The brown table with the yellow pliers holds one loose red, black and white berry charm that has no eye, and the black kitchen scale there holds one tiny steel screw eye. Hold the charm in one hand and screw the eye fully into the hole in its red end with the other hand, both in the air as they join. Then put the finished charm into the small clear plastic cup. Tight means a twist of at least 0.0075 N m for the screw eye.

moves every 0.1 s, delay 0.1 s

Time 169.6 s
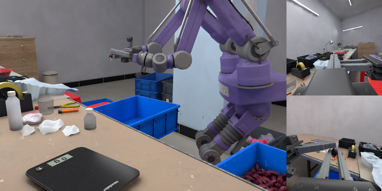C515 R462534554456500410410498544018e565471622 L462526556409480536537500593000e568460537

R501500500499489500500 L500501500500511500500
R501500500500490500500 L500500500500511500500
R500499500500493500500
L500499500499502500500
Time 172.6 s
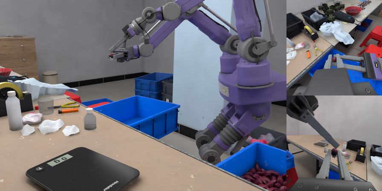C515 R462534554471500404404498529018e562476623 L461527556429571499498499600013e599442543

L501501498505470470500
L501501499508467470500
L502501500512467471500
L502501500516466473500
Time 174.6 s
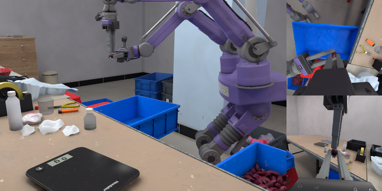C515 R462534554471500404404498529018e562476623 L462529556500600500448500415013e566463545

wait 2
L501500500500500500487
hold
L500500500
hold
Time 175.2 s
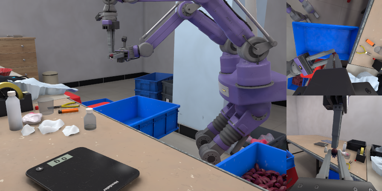C515 R462534554471500404404498529018e562476623 L463529556500600500448500415001e566462545

L500500500500504500500
R500500500500498500500 L500500500500524500500
R500500500500496500500 L500500500500544500500
R500500500500495500500 L500500500500553500500
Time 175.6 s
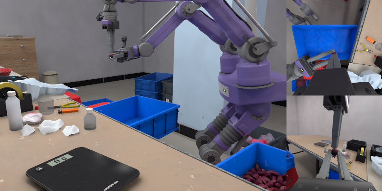C515 R462534554473500404404498527018e561477623 L463529556500600500428500430000e566462545

R500500500500495500500 L500500500500555500500
R500500500500495500500 L500500500500555500500
R500500500500494500500 L500500500500555500500
R500500500500494500500 L500500500500555500500
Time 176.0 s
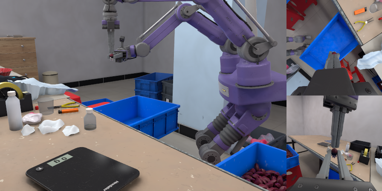C515 R462534554481500402402498519018e559480623 L463529556500600500400500506000e566462545

R500500500500495500500 L500501500500555500500
R500500500500495500500 L500500500500555500500
R500500500500495500500 L501500500500555499500
R500500500500495500500 L501500500500555499500
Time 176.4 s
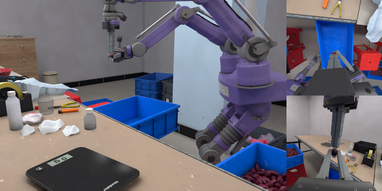C515 R462534554490500401401498510018e557484624 L462529556499600500437500578000e566462545

R500500500500495500500 L500500500500555500500
R500500500500495500500 L500500500500556500500
R500500500500495500500 L501500500500556500500
R500500500500495500500 L500500500500555500500
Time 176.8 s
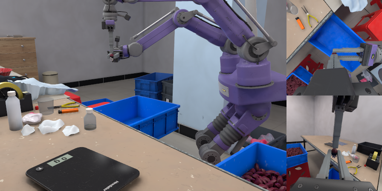C515 R462534554499500400400498501018e555488624 L462529556500600500527500596000e566462545

R500500500500495500500 L500500500500555500500
R500500500500495500500 L500500500500555499500
R500500500500495500500 L500500500500555500500
R500500500500495500500 L500500500500555500500
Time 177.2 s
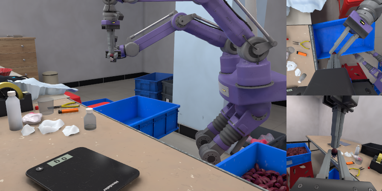C515 R462534554507500400400498493018e553493623 L462529556500600500590500544000e566463545

R500500500500494500500 L501500500500555500500
R500500500500495500500 L500500500500555500500
R500500500500495500500 L500501500500555500500
R500500500500495500500 L500500500500555500500
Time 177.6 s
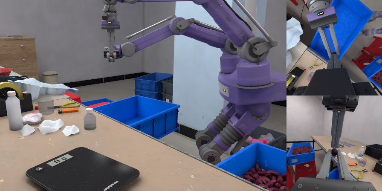C515 R463534554515501401401498485018e551499623 L462529556500600500593500463000e566463545

R500500500499495500500 L500500500500555500500
R500500500499495499500 L500501500500555500500
R500500500500495499500 L500500500500553500500
R500500500500495500500 L500500500500542500500
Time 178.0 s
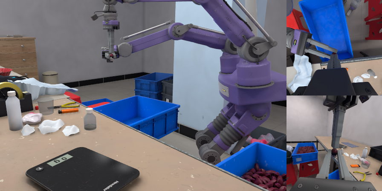C515 R463534554522500402402499478018e549508622 L462529556500600500545500411000e566463546

R500500500500495500500 L501500500500529500511
R500500500500497500500 L500500500500516500500
hold
hold
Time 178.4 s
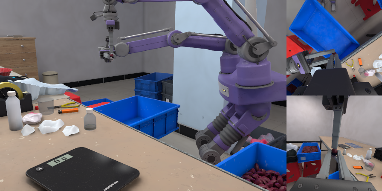C515 R463534554528500404404499472018e548515622 L462529556500600500509500400011e566462546

L501500500500495500500
L500500500500475500500
L500500500500454500500
L500500500500445500500
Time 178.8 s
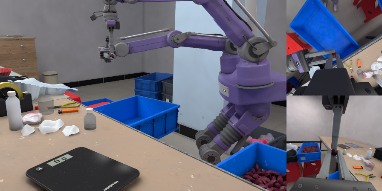C515 R463534554527500404404499473018e548515622 L462529556500600500534500406011e566462546

L500500500500443500500
L500500500500442500500
L500500500500442500500
L500500500500442500500
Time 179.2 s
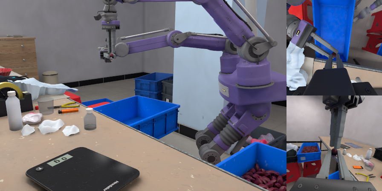C515 R463534554527500404404499473018e548515622 L463529556500600500594500465011e566462546

L500500500500442500500
L500500500500442500500
L500500500500443500500
L500500500500443500500
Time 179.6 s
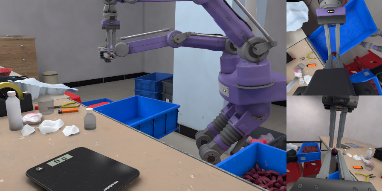C515 R463534554527500404404499473018e548515622 L463529556500600500586500550011e566462545

L500500500500442500500
L500500500500442499500
L500500500500443499500
L500500500500443500500
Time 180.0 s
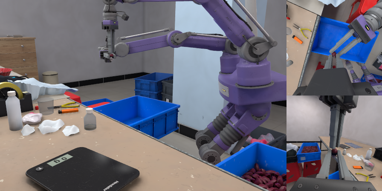C515 R463534554527500404404499473018e548515622 L463529556500600500517500599011e566463545

L500500500500442500500
L500500500500442500500
L500500500500442500500
L500500500500442500500
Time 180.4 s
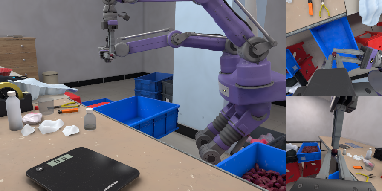C515 R463534554527500404404499473018e548515622 L463529556500600500435500576011e566462545

L500500500500443500500
L500500500500443500500
L500500500500442500500
L500500500500442500500
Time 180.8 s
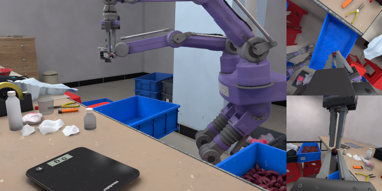C515 R463534554527500404404499473018e548515622 L463529556500600500400500499011e566462545

L500500500500442500500
L500500500500442500500
L500500500500445500500
L500500500500456500500
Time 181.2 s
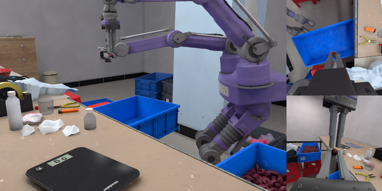C515 R463534554527500404404499473018e548515622 L463529556500600500437500422011e566462545

L500500500500470500500
L500500500500484500500
hold
hold
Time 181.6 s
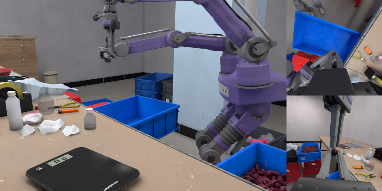C515 R463534554527500404404499473018e548515622 L463529556500600500471500404011e566462545

L500500500500500500489
hold
hold
hold
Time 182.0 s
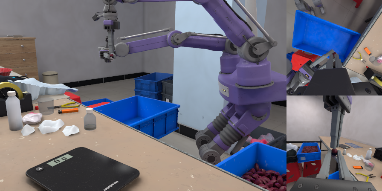C515 R463534554527500404404499473018e548515622 L463529556500600500471500404001e566462545

L500500500500504500500
L500500500500525500500
L500500500500546500500
L500500500500555500500
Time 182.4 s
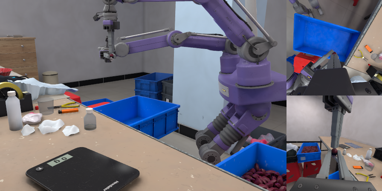C515 R463534554527500404404499473018e548515622 L462529556500600500448500415000e566462545

L500500500500558500500
L500500500500558500500
L500500500500557500500
L500500500500558500500
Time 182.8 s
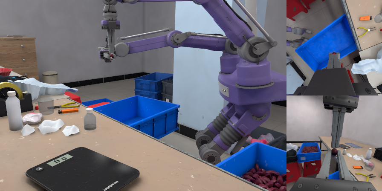C515 R463534554527500404404498473018e548515622 L462529555500600500401500485000e566462545

L501500500500558500500
L501500500500558499500
L501500500500558499500
L500501501500557500500
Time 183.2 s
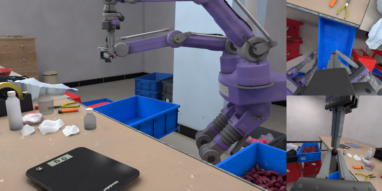C515 R463534554528500404404498472018e548515622 L462529555500600500426500567000e566463545

L501500500500557500500
L501500500500558499500
L501500500500558499500
R499500500 L501500500500558500500
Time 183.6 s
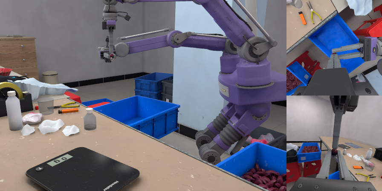C515 R463534554528500404404498472018e548515622 L462529556500600500514500599000e566463545

L501500500500557500500
L501500500500557499500
L500500500500558499500
L500500500500558500500
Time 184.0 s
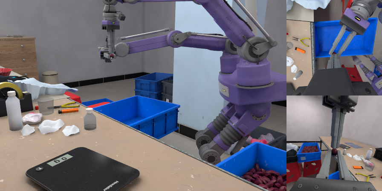C515 R463534554527500404404498473018e548515622 L462529556500600500585500552000e566463545

L501500500500558500500
L501500500500558500500
L500500500500557500500
L500500500500557500500
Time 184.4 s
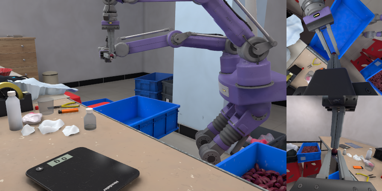C515 R463534554527500404404498473018e548515622 L462529556500600500595500468000e566462545

R500500500 L500500500500558500500
L500500500500558500500
L500500500500555500500
L500500500500544500500
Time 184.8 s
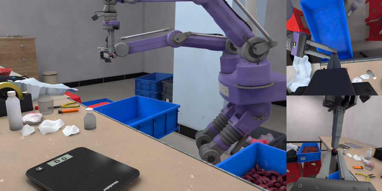C515 R463534554527500404404499473018e548515622 L463529556500600500546500411000e566462546

L500500500500531500511
L500500500500516500500
L500500500500505500500
hold
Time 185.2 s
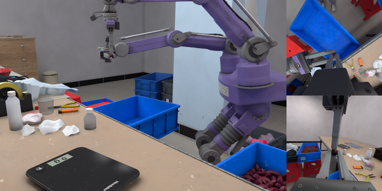C515 R463534554527500404404499473018e548515622 L463529556500600500509500400011e566462546

L500500500500496500500
L500500500500475500500
L500500500500454500500
L500500500500444500500
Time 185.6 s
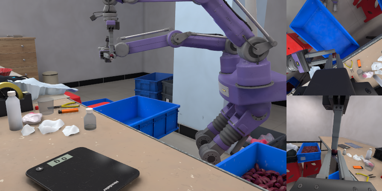C515 R463534554527500404404499473018e548515622 L463529556500600500534500406011e566463546

L500500500500442500500
L500500500500442500500
L500500500500443500500
L500500500500443500500
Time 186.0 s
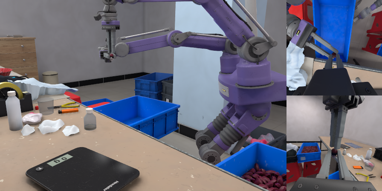C515 R463534554527500404404499473018e548515622 L463529556500600500594500466011e566462545

L500500500500442500500
L500500500500442500500
L500500500500442499500
L500500500500442499500
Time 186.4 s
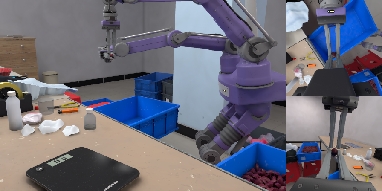C515 R463534554527500404404499473018e548515622 L463529556500600500586500550011e566462545

L500500500499443500500
L500500500499443500500
L500500500500442500500
L500500500500442500500
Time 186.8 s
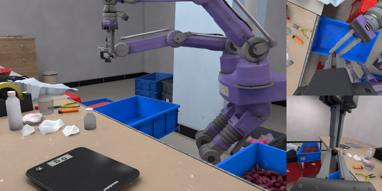C515 R463534554527500404404499473018e548515622 L463529556500600500517500599011e566463546

L500500500500443500500
L500500500500443500500
L500500500500442500500
L500500500500442500500
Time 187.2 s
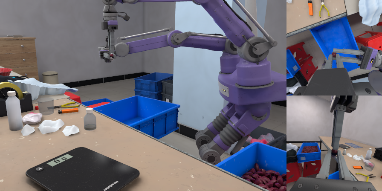C515 R463534554527500404404499473018e548515622 L463529556500600500427500568011e566463546

L500500500500442500500
L500500500500442500500
L500500500500443500500
L500500500500443500500
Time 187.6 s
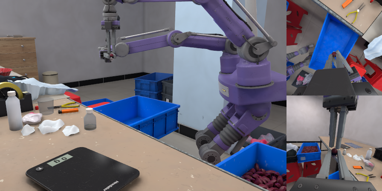C515 R463534554527500404404499473018e548515622 L463529556500600500400500498011e566463545

L500500500500442500500
L500500500500442500500
L500500500500445500500
L500500500499456500500
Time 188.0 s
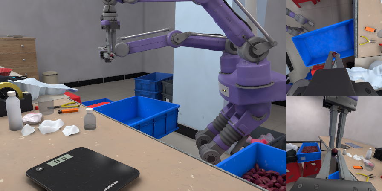C515 R463534554527500404404499473018e548515622 L463529556500600500437500422011e566463545

L500500500499469500500
L500500500500484500500
hold
hold
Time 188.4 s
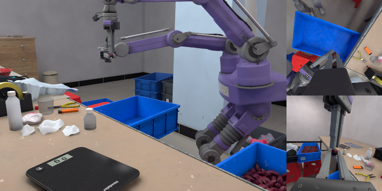C515 R463534554527500404404499473018e548515622 L463529556500600500471500404011e566463545

L500500500500500500500
L500500500500500500489
hold
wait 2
L500501500500504500500
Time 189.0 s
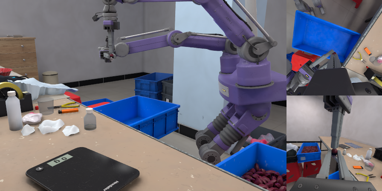C515 R463534554527500404404499473018e548515622 L463529556500600500471500404001e566463545

L500501500500524500500
L500500500500546500500
L500500500500556500500
L500500500500557500500
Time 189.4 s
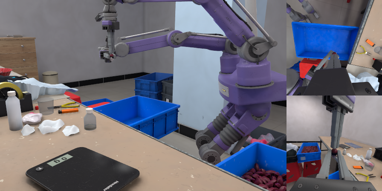C515 R463534554527500404404499473018e548515622 L462529555500600500423500436000e566462546

L500500501501558500500
L500500501501558500500
L500501500500557500500
L500501500500557500500
